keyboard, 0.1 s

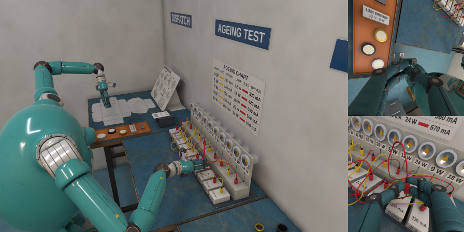R 108 705 914, 77 26 58, 64 -34 -69, 6, tips 0 -10 144, 12 12 146, -12 13 146. L -426 594 1351, 24 86 -45, 41 -51 -75, 0, tips 0 5 144, 12 -3 146, -12 -3 146. Base. Camera 824, -2 45 89, 100 3 0

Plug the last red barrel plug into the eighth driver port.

R> d6 f8 w1 i4 e1 l1 x6
